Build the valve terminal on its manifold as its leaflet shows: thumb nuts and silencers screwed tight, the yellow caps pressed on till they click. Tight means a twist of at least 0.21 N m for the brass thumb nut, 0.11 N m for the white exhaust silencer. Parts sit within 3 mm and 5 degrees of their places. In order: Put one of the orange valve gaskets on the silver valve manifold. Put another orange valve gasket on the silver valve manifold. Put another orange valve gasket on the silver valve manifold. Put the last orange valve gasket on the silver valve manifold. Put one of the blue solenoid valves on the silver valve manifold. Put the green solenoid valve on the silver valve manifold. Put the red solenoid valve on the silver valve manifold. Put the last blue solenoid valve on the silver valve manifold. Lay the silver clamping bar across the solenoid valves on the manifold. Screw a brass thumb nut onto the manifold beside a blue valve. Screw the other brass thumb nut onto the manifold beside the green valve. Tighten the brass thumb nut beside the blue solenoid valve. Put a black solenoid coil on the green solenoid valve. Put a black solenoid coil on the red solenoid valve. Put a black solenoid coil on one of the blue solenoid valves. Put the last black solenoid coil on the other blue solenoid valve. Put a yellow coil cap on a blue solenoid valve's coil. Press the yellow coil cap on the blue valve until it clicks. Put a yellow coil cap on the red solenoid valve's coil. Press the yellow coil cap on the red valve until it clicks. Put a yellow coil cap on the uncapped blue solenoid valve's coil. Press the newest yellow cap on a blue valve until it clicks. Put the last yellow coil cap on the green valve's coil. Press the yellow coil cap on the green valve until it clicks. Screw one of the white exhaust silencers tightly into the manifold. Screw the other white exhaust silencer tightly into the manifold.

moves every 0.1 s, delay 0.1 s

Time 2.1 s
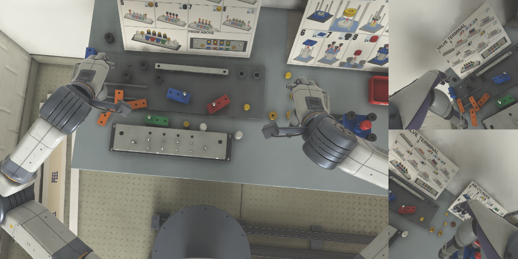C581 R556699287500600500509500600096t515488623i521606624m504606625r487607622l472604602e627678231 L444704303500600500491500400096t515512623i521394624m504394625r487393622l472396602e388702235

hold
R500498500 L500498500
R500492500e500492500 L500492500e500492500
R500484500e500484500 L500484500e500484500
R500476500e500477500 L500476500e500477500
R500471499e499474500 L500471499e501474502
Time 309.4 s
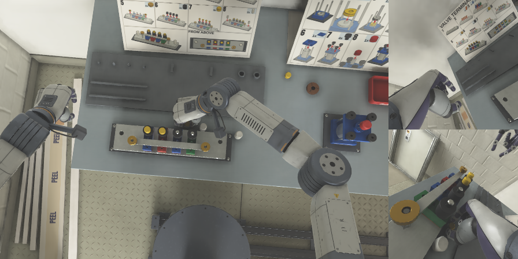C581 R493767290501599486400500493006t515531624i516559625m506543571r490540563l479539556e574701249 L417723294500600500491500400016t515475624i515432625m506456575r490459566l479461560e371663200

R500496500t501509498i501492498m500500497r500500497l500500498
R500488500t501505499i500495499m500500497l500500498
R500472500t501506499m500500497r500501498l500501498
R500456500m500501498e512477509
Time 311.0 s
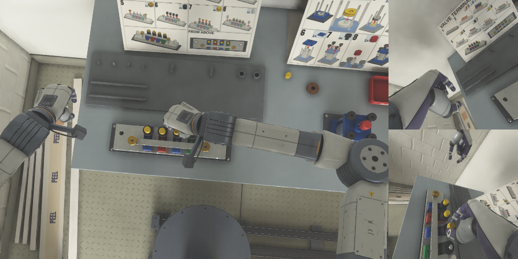C581 R486738280493599488418500557006t515531624i516560626m506545563r490543556l478541551e590682252 L417723294500600500491500400016t515475624i515432625m506456575r490459566l479461560e371663200

hold
Rt501505499i501494498m500500501r500500501l501500501
Rt501506498m500500502r500499502l501500502
hold
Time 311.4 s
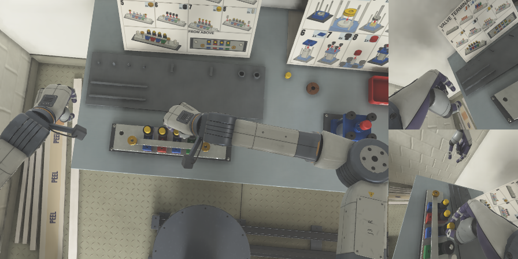C581 R486738280493599489418501557007t515530625i516560626m506545563r490543556l478541551e590682252 L417723294500600500491500400016t515475624i515432625m506456575r490459566l479461560e371663200

Rm500500502
hold
hold
R500501500
R500502500
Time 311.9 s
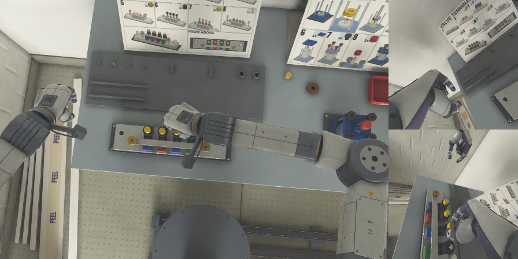C581 R486738280493599489418501557007t515530624i516560625m506545566r490542558l479541553e590682252 L417723294500600500491500400016t515475624i515432625m506456575r490459566l479461560e371663200

R501504500
R501506500
R501507501
R500507500
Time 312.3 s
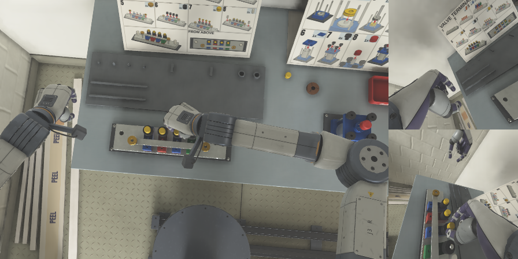C581 R486740280493599489418501557007t515530624i516560625m506545566r490542558l479541553e590683252 L417723294500600500491500400016t515475624i515432625m506456575r490459566l479461560e371663200

R500506500
R500505499
R500504500
hold
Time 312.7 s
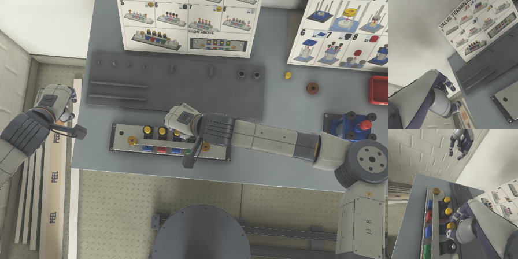C581 R486742280493599489418501557007t515530624i516560625m506545566r490542558l479541553e589685252 L417723294500600500491500400016t515475624i515432625m506456575r490459566l479461560e371663200

hold
hold
R500500500t500503499i500497499
Rt500501500i500499500
R500499500t500498500i500502500
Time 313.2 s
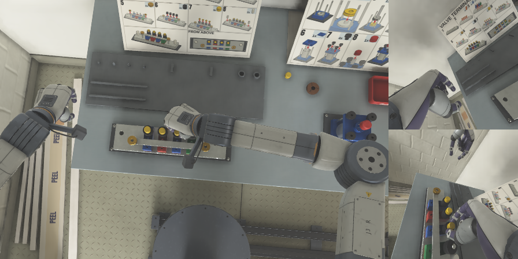C581 R486742280493599489418501557007t515530624i516560625m506545566r490542558l479541553e589685252 L417723294500600500491500400016t515475624i515432625m506456575r490459566l479461560e371663200

Rt500496500i500504500
R500496500t500494500i500508500m500500502r500499502l500499501
R500492500i499507500m500498504r500500503l500498503
R502487499501500500500t500499500m500499504r500500504
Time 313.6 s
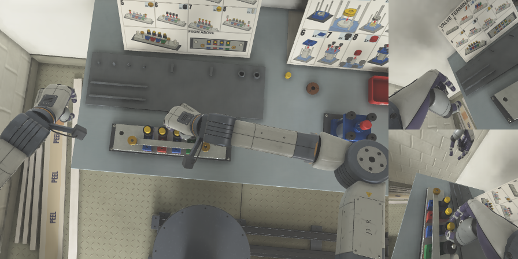C581 R486741280493599489418501557015t515525624i516566625m506545567r490541559l479541553e589685252 L417723294500600500491500400016t515475624i515432625m506456575r490459566l479461560e371663200

R504487497503500499500m500499504r499500504
R508490495506500497500m500499503r500500502l500500502
R512496492507500495500m500500502r500500502e507490500
R512501493507500495500m500500502r500500502l500500502
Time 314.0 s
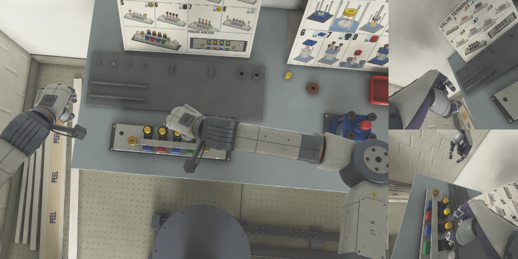C581 R488737279495600494418500557015t515525624i515569625m506543571r490541563l478539557e591682252 L417723294500600500491500400016t515475624i515432625m506456575r490459566l479461560e371663200

R509504495505500496500
R504506497503500497500m500501502r500499501l500500502
R502507499r500499501
R500508499l501500501
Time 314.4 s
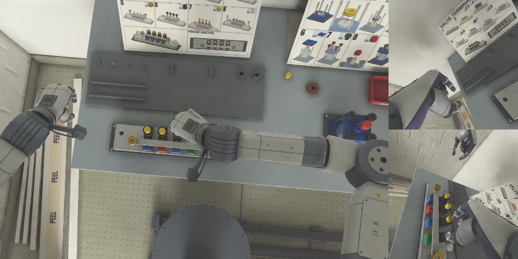C581 R491738278500600500418500557016t515525624i515569625m506543573r490541565l478539559e593680252 L417723294500600500491500400016t515475624i515432625m506456575r490459566l479461560e371663200

R501511499
R502514499
R502517499
R502517498
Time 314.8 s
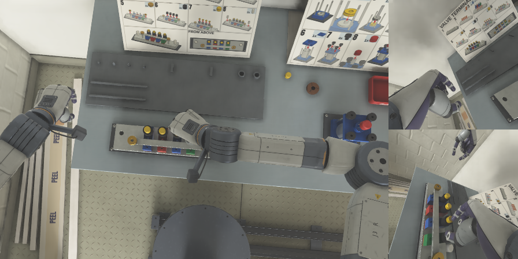C581 R491739278498600502418498557015t515525624i515568625m507544574r490540566l479539559e593682251 L417723294500600500491500400016t515475624i515432625m506456575r490459566l479461560e371663200

R502516498
R502511498
R502505499
R501499499
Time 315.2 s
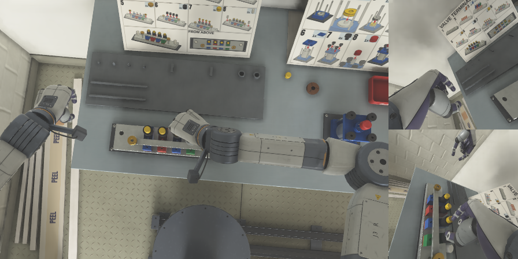C581 R491739278498600502418497557015t515525624i515568625m507544574r490540566l479539559e594682251 L417723294500600500491500400016t515475624i515432625m506456575r490459566l479461560e371663200

R500494500498500498500i501501501
R500494500i501500501
R500495500i500499500
hold
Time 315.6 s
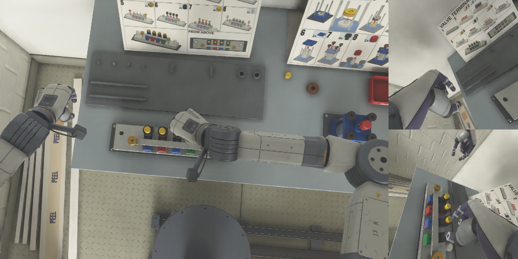C581 R491738278500600500418500558016t515525624i516569626m506544574r490540566l479539559e593681252 L417723294500600500491500400016t515475624i515432625m506456575r490459566l479461560e371663200

hold
hold
R501493501t500498500i500502500
R505485503500501500500
R518481512500503500500e516486497
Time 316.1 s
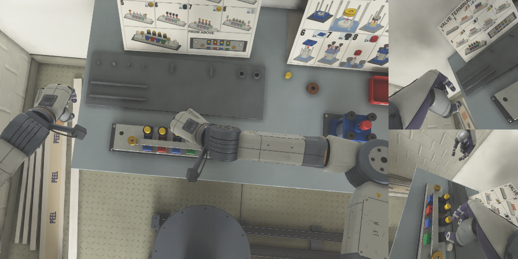C581 R491737278500600500418500557016t515525624i515569626m506544574r490540566l479539559e593680252 L417723294500600500491500400016t515475624i515432625m506456575r490459566l479461560e371663200

R533485521500506500500e525484493
R546495529500508500500
R553504532500509500500
R555511533500510500500
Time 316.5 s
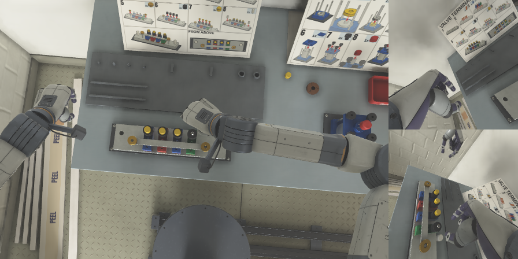C581 R502731285500600500422500563019t515523624i515570626m506544574r490540566l479539559e602675250 L416723294500600500491500400016t515475624i515432625m506456575r490459566l479461560e371663200

R555513533500510500500
R555513534500510500500
R555512535500510500500e522499485
R555513534500510500500
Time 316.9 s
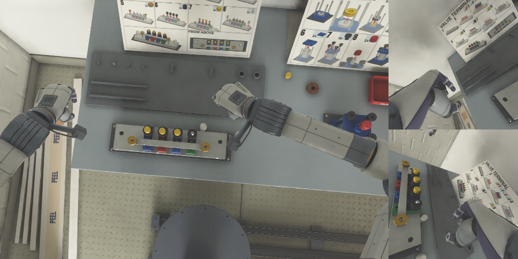C581 R523735298500600500431500572019t515523624i515570626m506544574r490540566l479539559e613676243 L417723294500600500491500400016t515475624i515432625m506456575r490459566l479461560e371663200

R555513534500509500500
R555513534500509500500
R555512534500510500500
R555512534500510499500
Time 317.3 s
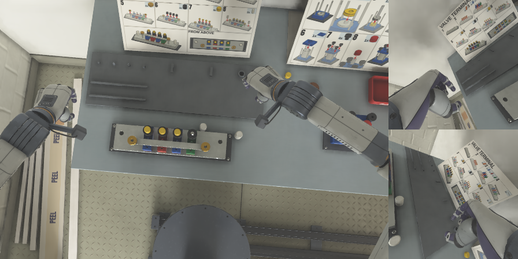C581 R544740311499600500440500580019t515523624i515570626m506544574r490540566l479539559e620677238 L417723294500600500491500400016t515475624i515432625m506456575r490459566l479461560e371663200

R555514534501510499500e503503497
R552517532501509500500e500504499
R548522529501509500500
R538530523500507500500
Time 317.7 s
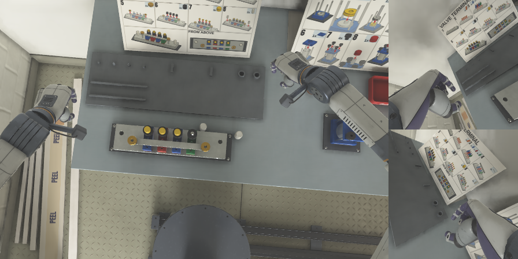C581 R565746324500600500451500587019t515523624i515570626m506544574r490540566l479539559e621678236 L417723294500600500491500400016t515475624i515432625m506456575r490459566l479461560e371663200

R527536517500505499500
R514535509
R506527504
R501515501
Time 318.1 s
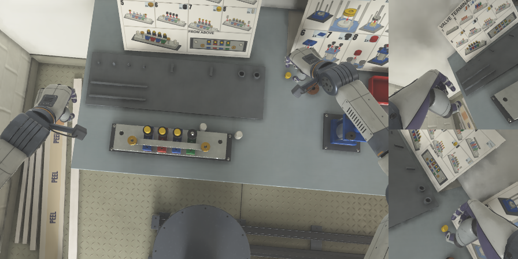C581 R577758331500600499458501591019t515523624i515570626m506544574r490540566l479539559e617685237 L417723294500600500491500400016t515475624i515432625m506456575r490459566l479461560e371663200

hold
hold
hold
hold
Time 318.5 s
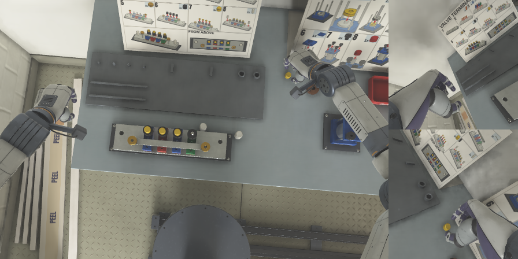C581 R577762331500600500458500591019t515523624i515570626m506544574r490540566l479539559e616687238 L417723294500600500491500400016t515475624i515432625m506456575r490459566l479461560e371663200

R499506500
R499512501500500501500
R499515500
R500513501t500506500i500494500
R500509500t500512500i501488500
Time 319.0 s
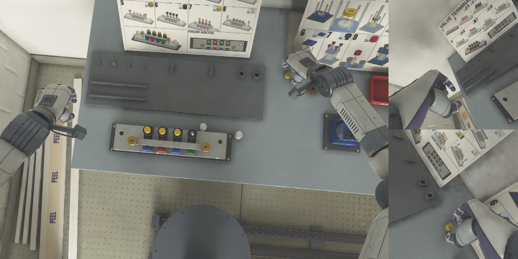C581 R577765331500600500458500591019t515523624i515570626m506544574r490540566l479539559e615689238 L417723294500600500491500400016t515475624i515432625m506456575r490459566l479461560e371663200

Ri501487500
R500501500t500501500i500497499
Rt500504498i500494497m500500499r500500499l500500499
Rt501510497i501489496m500500497r500500497l500500497
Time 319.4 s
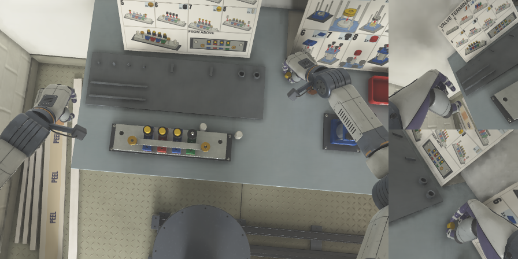C581 R577767331499600500458500591006t515531625i516562626m506544574r490540566l479539559e614691238 L417723294500600500491500400016t515475624i515432625m506456575r490459566l479461560e371663200

Rt502513496i502489496
Rt501512497m500500497r500500497
Rt501510497i501491497m500500497r500500497l501501498
Rt500506498i500495499m500500497l501501498
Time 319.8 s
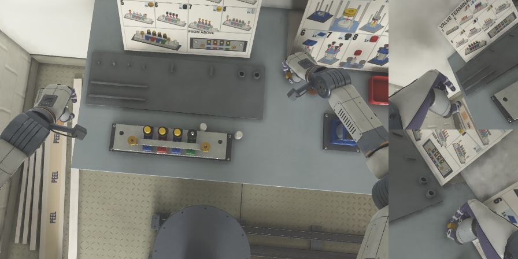C581 R577767331499600500458500591005t515532624i516560625m507544571r490540563l479539556e614691238 L417723294500600500491500400016t515475624i515432625m506456575r490459566l479461560e371663200

Rt501505499i500497500m500500497r500500497l501501498
Rm500500497r500501498l500500498
R500496500m500500497l500501498
R500489500
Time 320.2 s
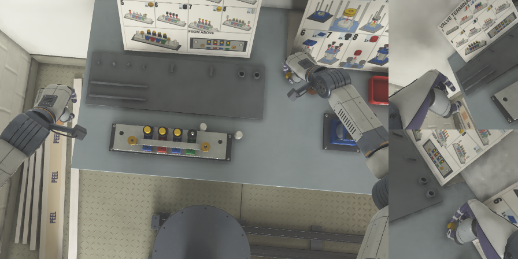C581 R577767331499600500458500591006t515531624i516560625m507544567r490541560l479540554e614691238 L417723294500600500491500400016t515475624i515432625m506456575r490459566l479461560e371663200

R496476498e510483499
R491462494
R480455487
R468458479t500506499i501494498
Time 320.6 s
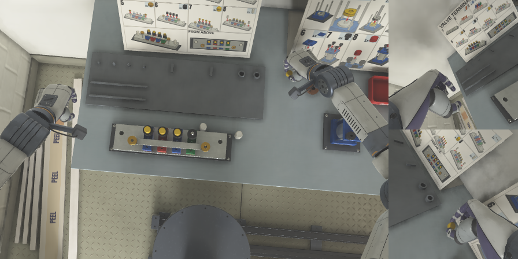C581 R575759331500600500458500591006t515532624i516561626m507544566r490541559l479541553e617686237 L417723294500600500491500400016t515475624i515432625m506456575r490459566l479461560e371663200

R457469472t500507498i501492497m500500499r499501499
R452479469t500509498i501491497m500501498r500501498l500500499
R448486467499500499500t501510497i501491497
R447487467t502512497i502490497r500501498l500500499e493496507
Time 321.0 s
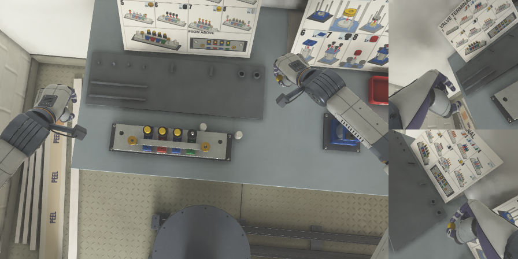C581 R561746321500600500458500591005t515532624i516560625m507544565r490542558l479541552e621679236 L417723294500600500491500400016t515475624i515432625m506456575r490459566l479461560e371663200

R447488467t502512496m500500499e490497509
R448488466t502513496i502488496e487498511
R448489466e485499512
R448488467t501511497
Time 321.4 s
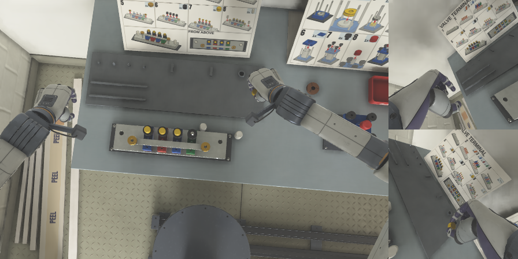C581 R541741308501600500458500591004t515533624i516560625m507545563r490543557l478541551e618678239 L417723294500600500491500400016t515475624i515432625m506456575r490459566l479461560e371663200

R448488467
R447488466
R447489466
R448489467e464500519
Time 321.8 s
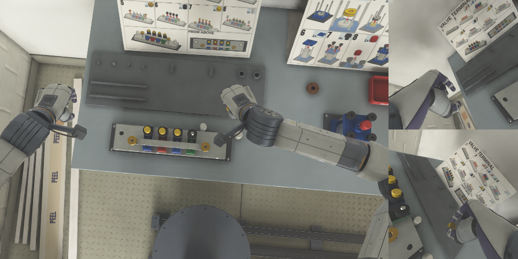C581 R521737295500600500458500591005t515533624i516560625m507545563r490543556l478541551e609679245 L417723294500600500491500400016t515475624i515432625m506456575r490459566l479461560e371663200

R451493469
R454500471499500499500t501510497i501490497l500501499
R464508477t502511497i502489497
R479513486t501507498i501493498
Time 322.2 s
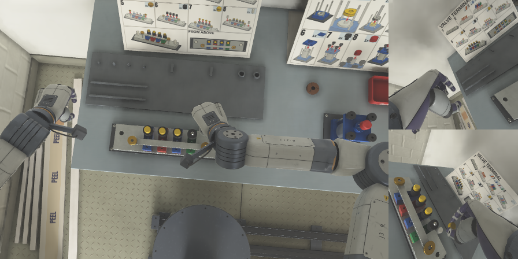C581 R502734283501600499458501591005t515533624i516560625m507545563r490543556l478542551e595680251 L417723294500600500491500400016t515475624i515432625m506456575r490459566l479461560e371663200

R492513494t501505499i501495499m500500501l500499501
Rr500500501
R500503500m500499502r500499502l501499502
hold
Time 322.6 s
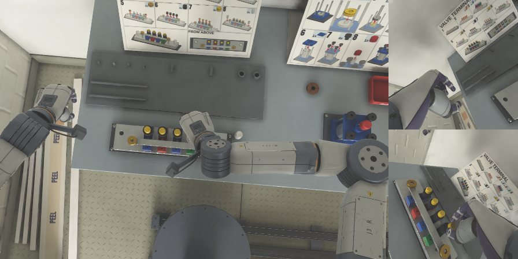C581 R496738279501600499458502591005t515532624i516561626m507545564r490543556l478541551e590683252 L417723294500600500491500400016t515475624i515432625m506456575r490459566l479461560e371663200

hold
hold
hold
hold
R500500500501500501500
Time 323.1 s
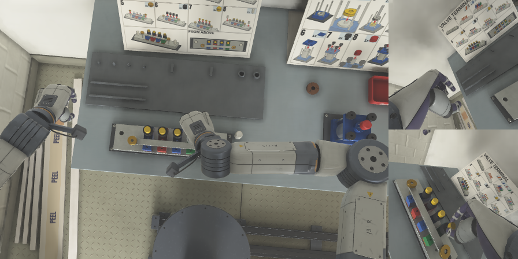C581 R496739279501600499458502591005t515532624i516561626m507544565r490542558l479541553e590683252 L417723294500600500491500400016t515475624i515432625m506456575r490459566l479461560e371663200

R500502500502500501500
R500504500502500501500
R500506500
R500506500
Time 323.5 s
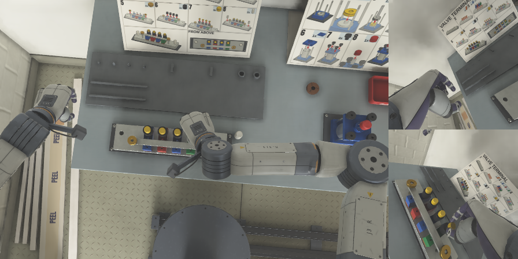C581 R496739279500600501458500591005t515532624i516561626m507544565r490542558l479541553e590684252 L417723294500600500491500400016t515475624i515432625m506456575r490459566l479461560e371663200

R500506500
R500506500
R500506500
R500504500
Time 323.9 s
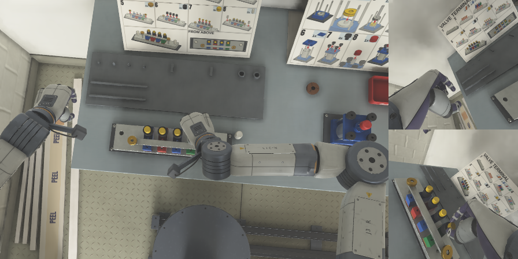C581 R496741279500600501458499591005t515532624i516561626m507544565r490542558l479541553e590686251 L417723294500600500491500400016t515475624i515432625m506456575r490459566l479461560e371663200

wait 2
Rt500503499i500497499
R500500500t500499500i500499500
Rt500498500i500502500
R500499500t500496500i500504500e499494502
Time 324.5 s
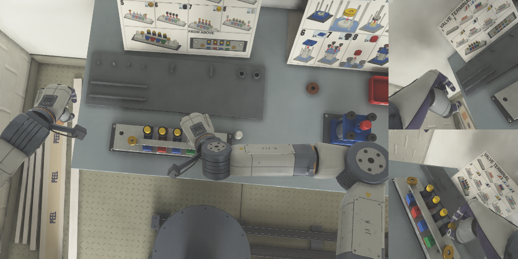C581 R496742279500600501458499591006t515532624i516561626m507544565r490542558l479541553e590686251 L417723294500600500491500400016t515475624i515432625m506456575r490459566l479461560e371663200

R500494500t500493500i499508500m500500502r500500502l500500502e500493502
R500488499t500495500m500499505r500498503l500499502
R503486495i499504500m500500504r500497504l501497503
R507489491m499500504r500498504l500498503
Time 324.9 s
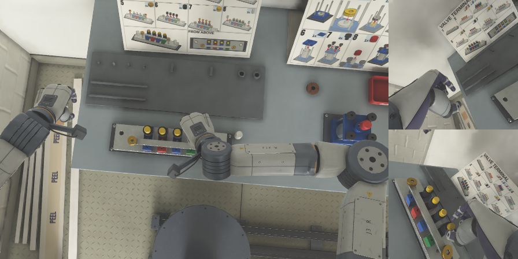C581 R496740279500600501458499591015t515526624i515568626m507544567r490541560l478541554e590684252 L417723294500600500491500400016t515475624i515432625m506456575r490459566l479461560e371663200

R510496489499500500500m499501504r500500502
R509501490r500500502l500500502
R505505493m500500502r500500502l501500502
R502507497m500500502r500500502
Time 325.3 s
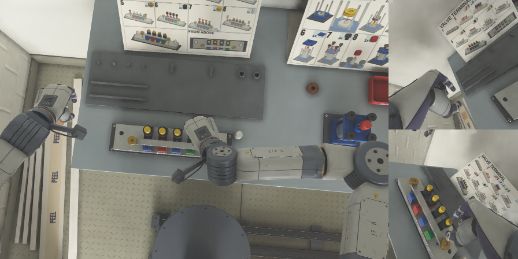C581 R499738275500600500458500591016t515525624i515569626m506544572r490540563l478539557e594683251 L417723294500600500491500400016t515475624i515432625m506456575r490459566l479461560e371663200

R501508499
R501511499i500499500r500501501l500500501
R501514498m500500501
R502516498
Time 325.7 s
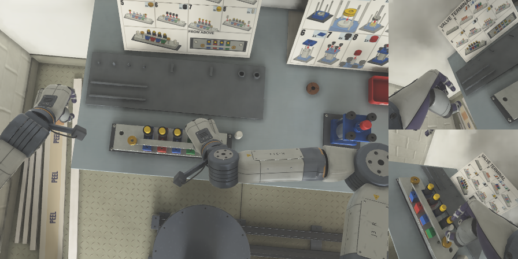C581 R500739275499600501458498591016t515525624i515569626m506544574r490540565l479539559e594685250 L417723294500600500491500400016t515475624i515432625m506456575r490459566l479461560e371663200

R502517498
Ri501499500
R502511499
R502505499
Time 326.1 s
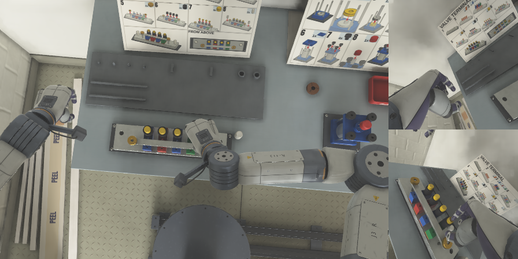C581 R499739275498600503458496591016t515525624i515568625m506543574r490540566l479539559e594686250 L417723293500600500491500400016t515475624i515432625m506456575r490459566l479461560e371663200

R502498499e498492503
R501494499
R500494499
hold
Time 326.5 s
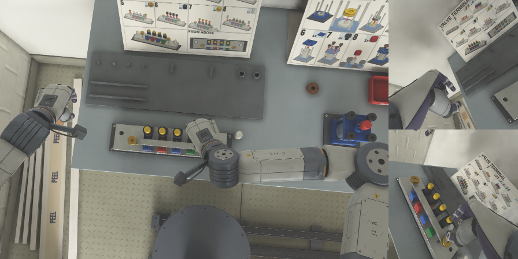C581 R500738275500600501458499591016t515525624i516568625m506543574r490540566l479539559e594684251 L417723294500600500491500400016t515475624i515432625m506456575r490459566l479461560e371664200

R500498500
hold
R500500501
hold
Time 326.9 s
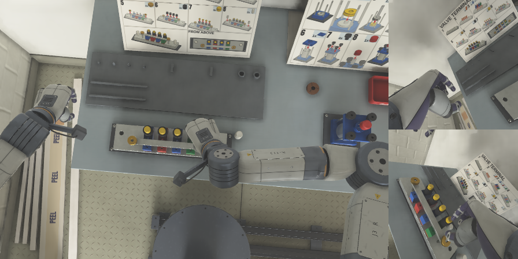C581 R500737274500600500458500591016t515525624i516568625m506543574r490540566l479539559e594683251 L417723294500600500491500400016t515475624i515432625m506456575r490459566l479461560e371663200

R500499500500499500500t500498500i499503500
R501494502500496500500
R502489505500490500500
R505490510500479500500
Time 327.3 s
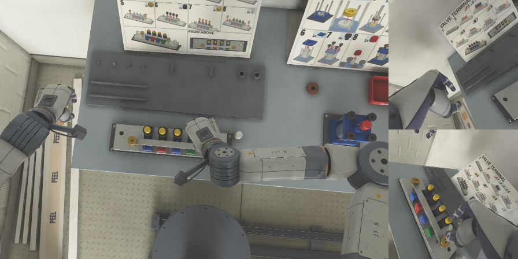C581 R500736275500600500455500589019t515523624i515571625m506543574r490540566l479539559e595682251 L417723294500600500491500400016t515475624i515432625m506456575r490459566l479461560e371663200

R507494514500469500500
R509500517499463500500
R509504518499462501500e515482496
R509511517500463501500e508488498
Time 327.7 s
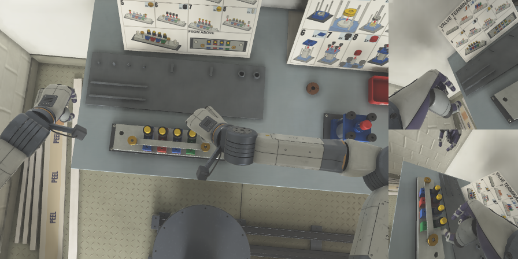C581 R503734280501600500424501564019t515523624i515571625m506543574r490540566l479539559e601677249 L417723294500600500491500400016t515475624i515432625m506456575r490459566l479461560e371663200

R508519517500465501500e500494501
R506530514500472501500e495509501
R504539511500480501500e492521500
R503539505500488501500e492525499
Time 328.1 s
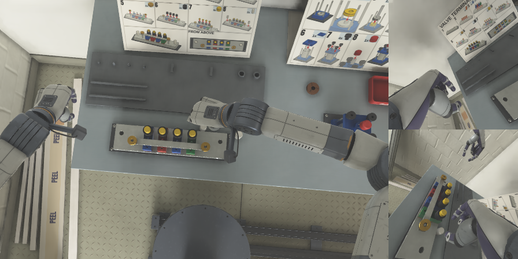C581 R505743286500600500404500528019t515523624i515571625m506543574r490540566l479539559e602674249 L417723294500600500491500400016t515475624i515432625m506456575r490459566l479461560e371663200

R502531502
R500517500501498500500
R500508499
hold
